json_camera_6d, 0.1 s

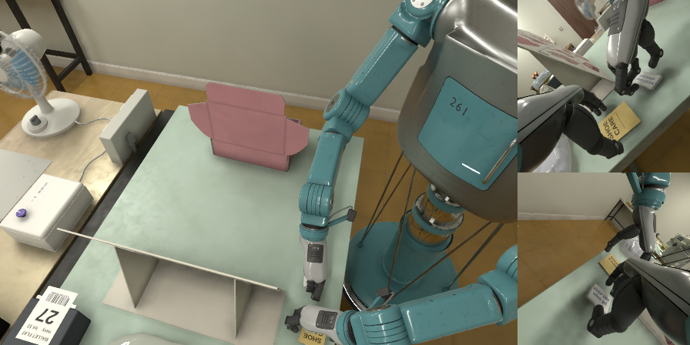R 135 264 863, 3 63 78, -13 77 -62, 27, tips 16 18 106, 16 76 107, 6 43 74. L 123 347 776, 2 63 77, 94 26 -24, 66, tips 15 -7 125, 21 -87 125, 4 -88 125. Base. Camera 850, -3 -63 -78
{"right": {"position": [0.135, 0.264, 0.863], "rotation": [0.992, 0.078, -0.102, -0.125, 0.772, -0.623], "gripper": 0.027, "thumb": [0.016, 0.018, 0.106], "index": [0.016, 0.076, 0.107], "middle": [0.006, 0.043, 0.074]}, "left": {"position": [0.123, 0.347, 0.776], "rotation": [0.351, -0.730, 0.587, 0.936, 0.259, -0.238], "gripper": 0.066, "thumb": [0.015, -0.007, 0.125], "index": [0.021, -0.087, 0.125], "middle": [0.004, -0.088, 0.125]}, "base": [0.000, 0.000, 0.000]}

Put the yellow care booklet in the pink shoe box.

{"right": {"position": [0.136, 0.274, 0.875], "rotation": [0.992, 0.084, -0.099, -0.128, 0.771, -0.624], "gripper": 0.027, "thumb": [0.016, 0.018, 0.106], "index": [0.016, 0.076, 0.107], "middle": [0.006, 0.043, 0.074]}, "left": {"position": [0.124, 0.352, 0.783], "rotation": [0.351, -0.730, 0.587, 0.936, 0.259, -0.238], "gripper": 0.066, "thumb": [0.015, -0.007, 0.125], "index": [0.021, -0.087, 0.126], "middle": [0.004, -0.088, 0.125]}, "base": [0.000, 0.000, 0.000]}
